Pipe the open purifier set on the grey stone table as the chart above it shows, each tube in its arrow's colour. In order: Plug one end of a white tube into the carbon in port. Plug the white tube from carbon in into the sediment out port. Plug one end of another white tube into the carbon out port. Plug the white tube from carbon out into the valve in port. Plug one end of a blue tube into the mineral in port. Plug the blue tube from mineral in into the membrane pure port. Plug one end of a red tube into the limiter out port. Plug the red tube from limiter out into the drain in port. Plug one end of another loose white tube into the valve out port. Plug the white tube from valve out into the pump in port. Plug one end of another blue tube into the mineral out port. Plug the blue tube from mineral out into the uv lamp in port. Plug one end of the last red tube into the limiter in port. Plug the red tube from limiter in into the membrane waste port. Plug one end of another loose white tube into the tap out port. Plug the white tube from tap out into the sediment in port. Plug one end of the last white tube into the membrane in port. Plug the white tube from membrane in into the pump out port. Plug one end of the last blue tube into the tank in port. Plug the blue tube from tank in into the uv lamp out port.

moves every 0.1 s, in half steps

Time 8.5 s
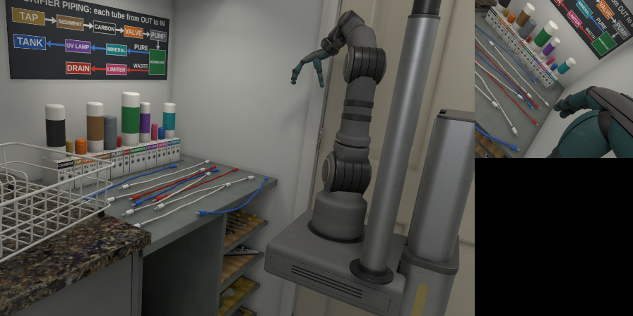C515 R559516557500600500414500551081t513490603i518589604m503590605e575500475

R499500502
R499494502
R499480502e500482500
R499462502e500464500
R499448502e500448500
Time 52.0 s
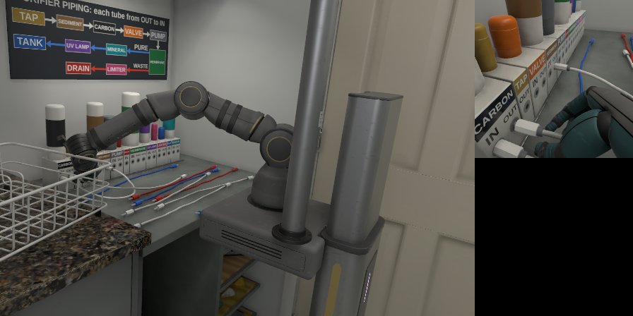C515 R387604519438574527554514583007t512526604i513553605m506537561e472532495

Rt500504500i500496500
Rt500504500i501496500
Rt500504500i501496500
Rt500504500i501495500
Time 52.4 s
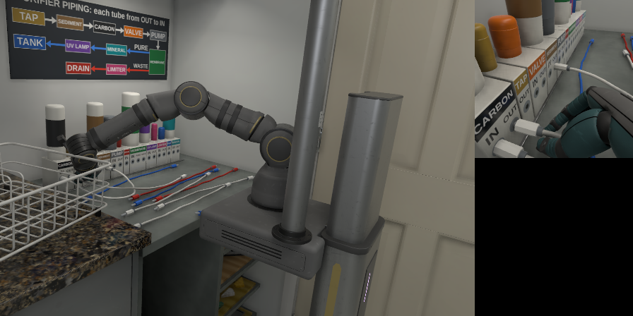C515 R387604519438574527554514583000t513532604i514548605m506536562e472532495

Rt500504500i500496500
Rt500504500i500496500
R496500500i500499500
R494500501t501511496i502488496m500500499
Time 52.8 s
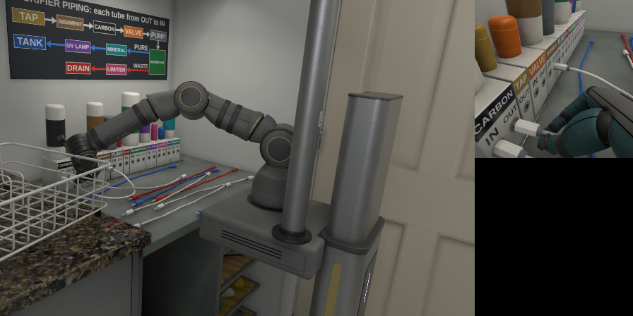C515 R387604519438574527554514583000t513534605i514546606m506536562e472532495

R491500504t502520492i504480491m500500497
R487498506502498501500t504526487i506473486
R483498508t504528485i506471483m500500497
R480496509t505530483i507469481m500500497
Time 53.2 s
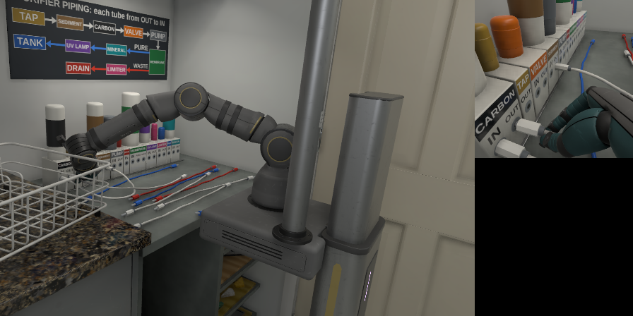C515 R387604519438574527553514584000t512537604i514543605m506536560e472533495

R478496512502498504500t506532480i508467478
R474496515m500500497
R473496516
R476494516502500504500m500500497
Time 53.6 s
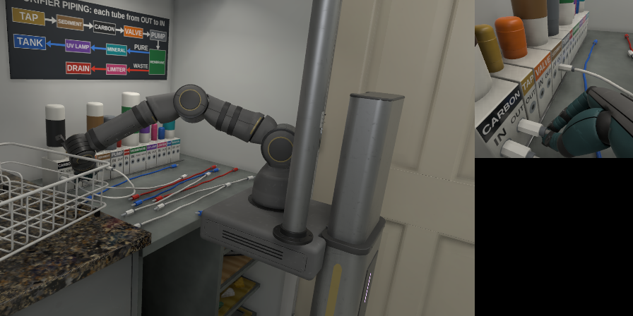C515 R385604520437573527552514584000t510540603i514543605m506537556e471535495

R477492514t507529482
R478492512
R478490512m500501498
hold
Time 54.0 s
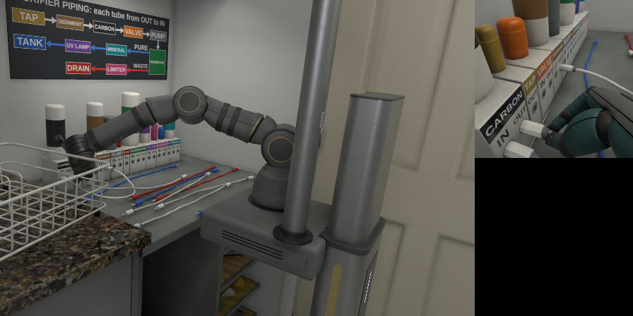C515 R384604520437572528553514584000t508542601i514543605m506537554e471535495

hold
R479490511
R485492509
R491494506500498500500
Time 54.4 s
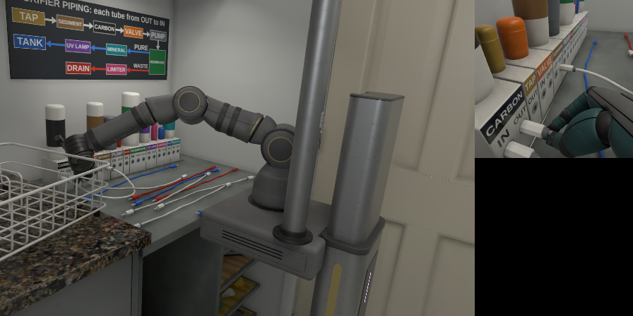C515 R384604520437572528553514584000t507542601i514543605m506538553e471535495

R498498503498498499500
R502500501497500498500
hold
R499498502
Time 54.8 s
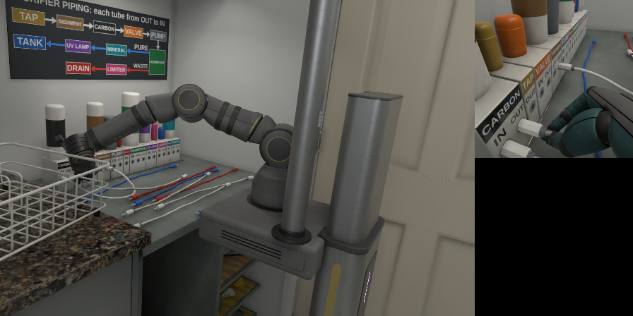C515 R385604520438573527553514583000t508542601i514542605m506538553e471534495

hold
R497496501
hold
Rt509525484i507469479
Rt508516491i505478487m500500502
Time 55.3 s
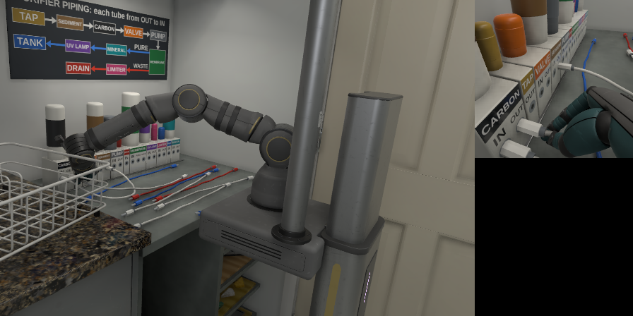C515 R385604520438574527553514583000t507542601i514542605m506538553e471534495

Rt506498500i501497497m500500504
Rt505484503i499511500m500499507
Rt505481504i498513501m500499505
Rt506482503i498512501m500500504
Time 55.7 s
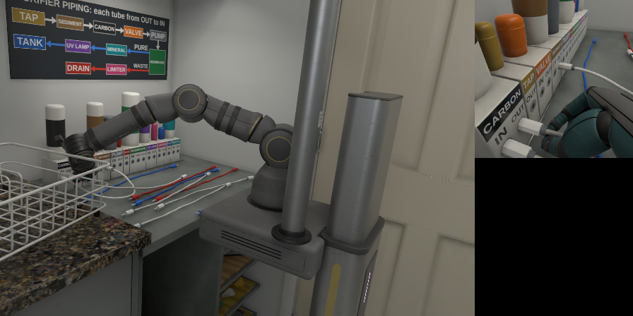C515 R385604520438573527553514583000t511531603i514549604m506537559e472534495

Rt502492501i499506501m500500502
Rt501498500i500501500m500500503
Rm499500503
R503494499m499500504
R509486501
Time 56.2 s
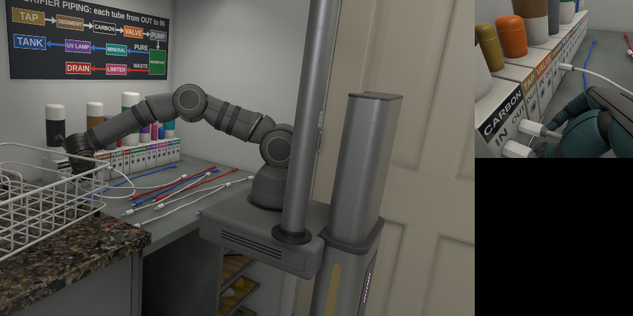C515 R385604520438573527553514584007t513526604i513554605m505537562e472534495

R521470504501504498500t500498501
R539456510501508498500m500500499
R559450522501520498500t499500500
R578452537502532497500t500501500
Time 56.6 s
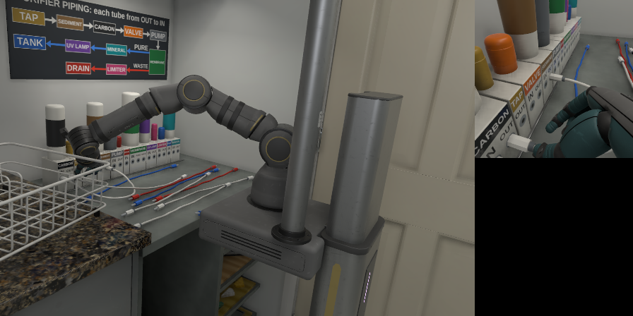C515 R390597521439574530557514581009t513524605i513554605m505537563e475527497

R593460551503546495500
R602468560504556493500
R603478566504564493500
R602484570504566493500
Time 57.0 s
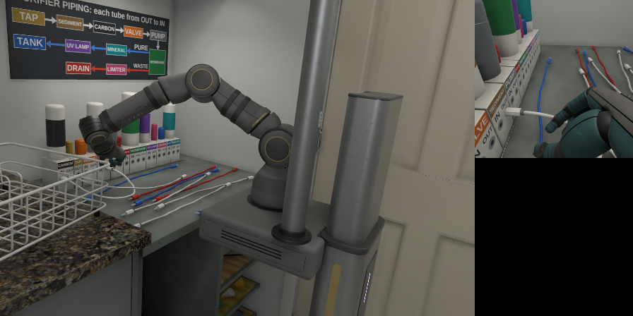C515 R405592529450574545575511565008t513525605i513554605m505537563e479520499

R601490572504568493500
R602494575504568493500
R601498576504568493500
R600502578504568493500
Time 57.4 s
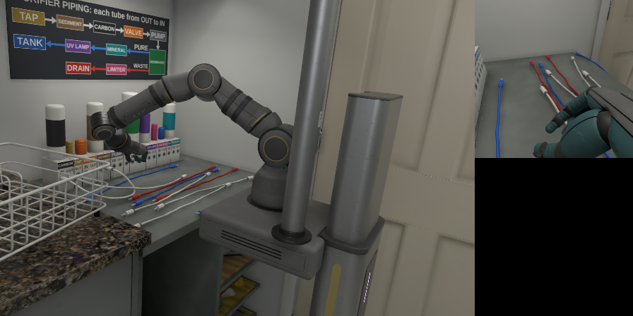C515 R423590542475574562595507531008t513525605i513554605m505537563e480520504

R597504579504566493500
R595506578504566493500
R589510573504562493500
R579512565504558493500
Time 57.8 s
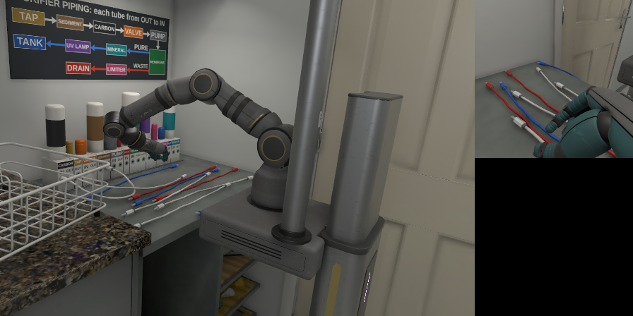C515 R443591557507573568599502487008t513525605i513554605m505537563e481524512

R567514555503548495500
R553514544503536495500
R536514529504522498500
R518514516
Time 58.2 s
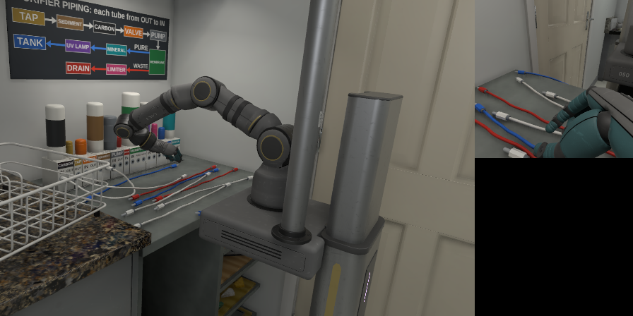C515 R454594565526571566593500463008t513525605i513554605m505537563e482529518

R507508507
hold
R502502501
R500500500
hold
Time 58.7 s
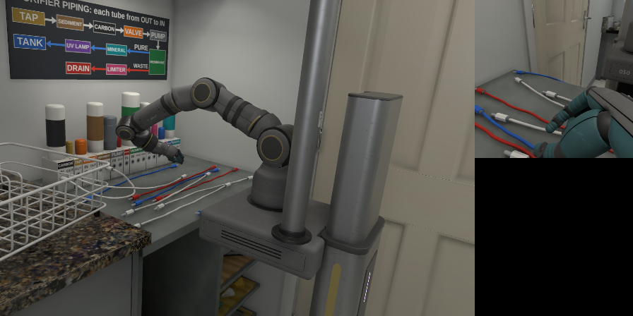C515 R454595566527570566592500462008t513525605i513554605m505537563e482529518

hold
hold
R505514510498498499500
R509532520498494499500
R515552533497492501500
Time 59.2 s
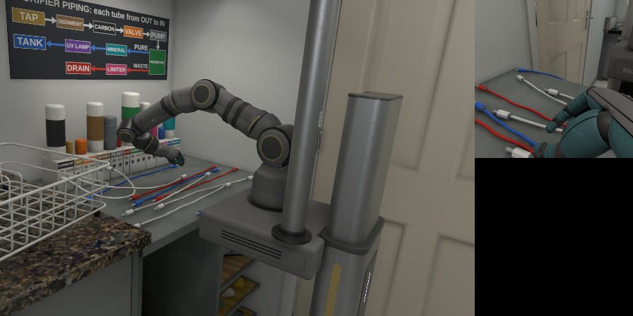C515 R455598568526571566593500464008t513525605i513554605m505537563e482531519

R519560538499490502500
R518560539499490502500
R516554536500490500500
R512538526500492500500
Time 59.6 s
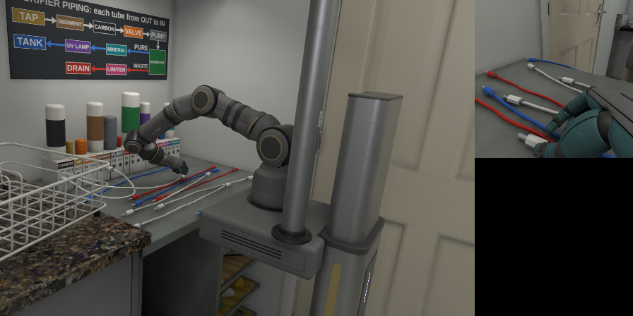C515 R458608574522571567595500469008t513525605i513554605m505537563e482535522

R507520519
R500506512
R489500510
R485500509
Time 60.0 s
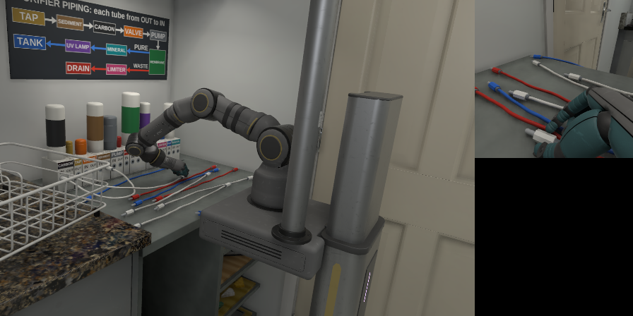C515 R458610577521571567595500470008t513525605i513554605m505537563e482537523

R483500508
R487500506
R491500504
R497504501
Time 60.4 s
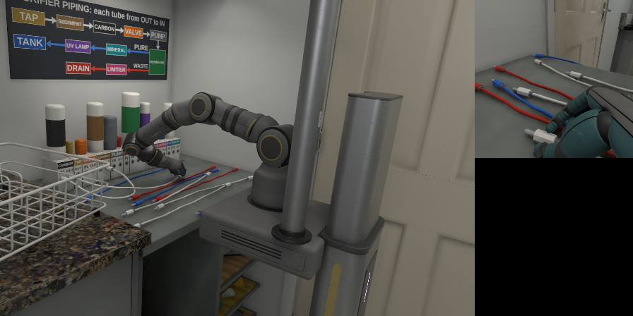C515 R455610577521571567596500470008t513525605i513554605m505537563e481540522

R503510499
R506514499
R504514500i499500500
R502510501
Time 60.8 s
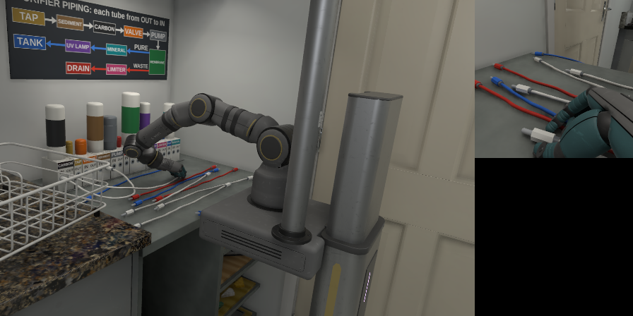C515 R456612577521571567596500471008t513525605i513554605m505537563e481541522

hold
hold
Rt499503500i500498500
R501506503t499506500i500496500
hold
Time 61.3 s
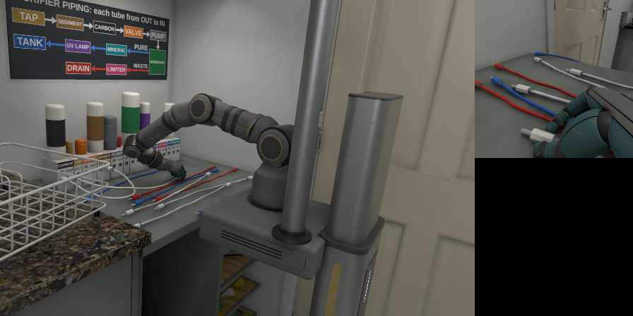C515 R456612577521571567596500471007t514525605i513554605m505537563e481541522

Rt499507499i501495500
R501498503t499503499i500498499
R500488500t500515495i502485495m500500498
R494468494500498500500t502527487i505473487m500500497
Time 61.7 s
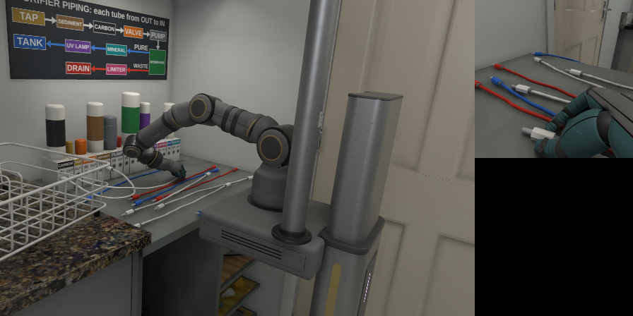C515 R456612577521571567596500471003t513529605i513552605m505537562e481541522

R484448483500492500500t503527487i505473487
R464436466498482499500t502519492i503481492m500500497
R446434450497470501500t502515494i503484494
R430442434496458500500m500500497
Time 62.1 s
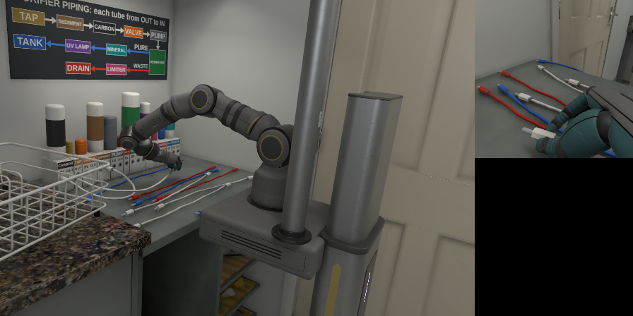C515 R450602572515572568598499479002t513530604i513551605m505537559e481533519

R421450426497448498500
R416460420497442498500
R411466419497440498500m500500497
R409474418496440500500
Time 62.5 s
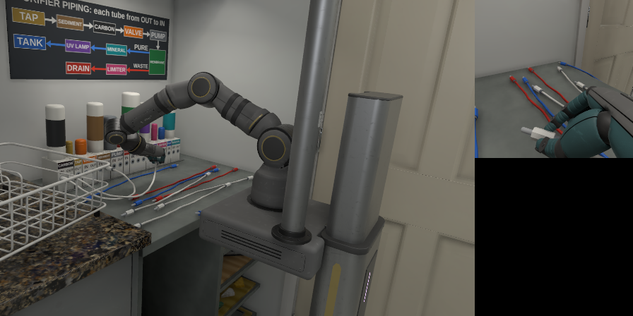C515 R435595559493573568599498512002t513530604i514551605m505537557e480525511

R407480419496438500500
R406486421496438500500t502516494m500500498
R405492422496438500500
R404500427496438500500m500501498
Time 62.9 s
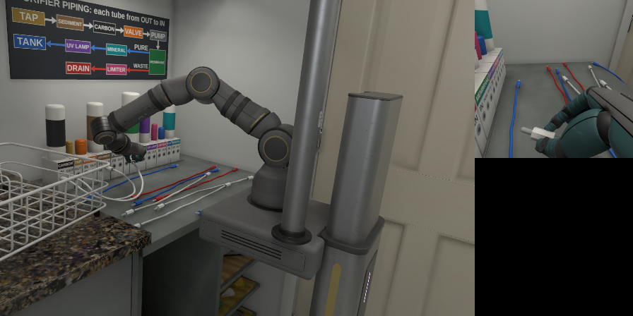C515 R418592545470575559588499547002t513530604i514551605m505537554e479522504

R405508430497438501500
R410520440497442501500t502518493i502482493
R417528451497446501500t503521491i503479491
R435538472497456498500t503524489i504476489
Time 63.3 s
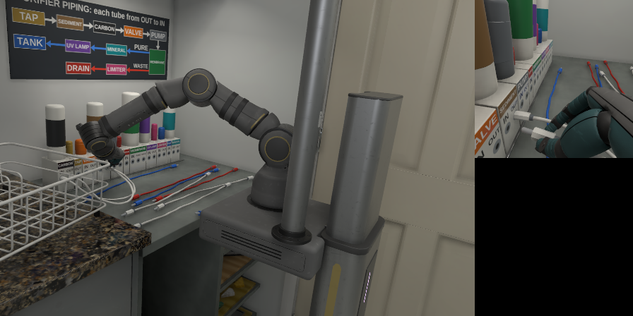C515 R401595533452576544567499575002t513530604i513551605m505538553e477524499

R453542488498466499500t504527486i505473486
R472536499498480499500t504530484i506471484
R486524503499490502500t504529486i505472485
R495512504t503521491i503478490m500500499
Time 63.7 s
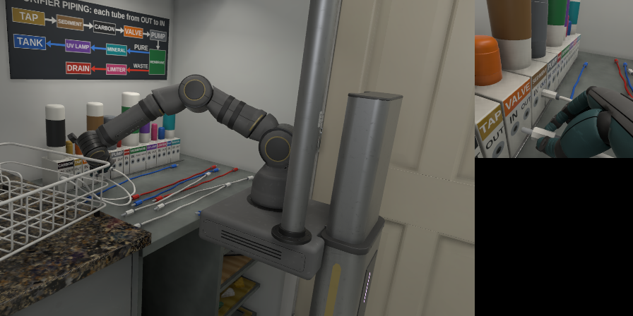C515 R395601531446577535554499584001t514531604i514551605m505538552e475528499

Rt502515495i502484494
hold
Rt503515494
Rt503516494m500500501
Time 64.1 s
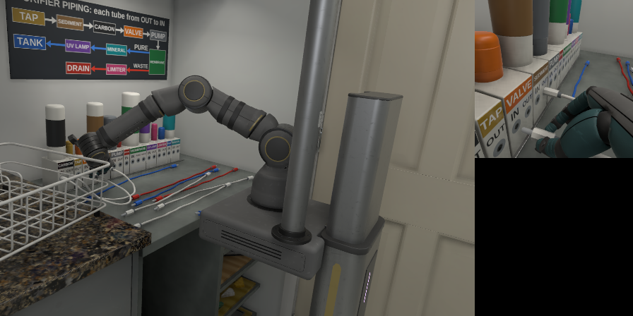C515 R394602531446576535554500584002t513530605i513551605m505538552e475528500

hold
R498498503
R495496504500502500500
R491496506
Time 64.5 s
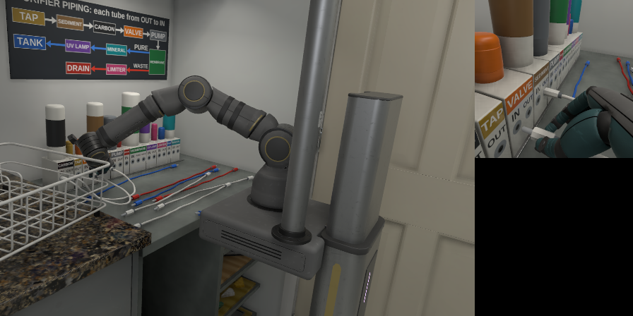C515 R394602532446576535554500584002t514530605i513551605m505538552e474528500

R489496507
R489498507500502500500
hold
hold
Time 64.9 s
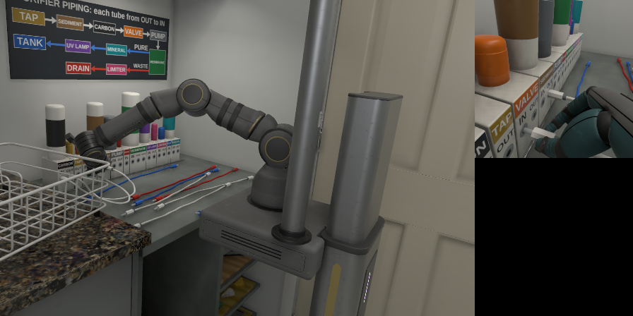C515 R392601532446576536555500584002t514530605i513551605m505538552e474531499

hold
R495498504
R490498508
R485498509
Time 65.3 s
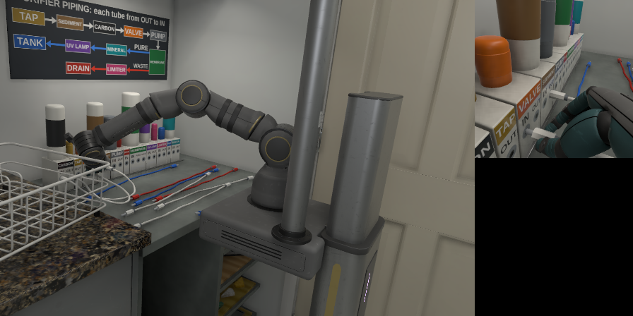C515 R392601533446576536555500583002t514530604i513551605m505538552e473531499

R482500510499498502500t503518493i503483493
R478498510501498503500t504521491i504479491
R476498509t505524489i505476489
R474498508501498503500t506526487i506473486
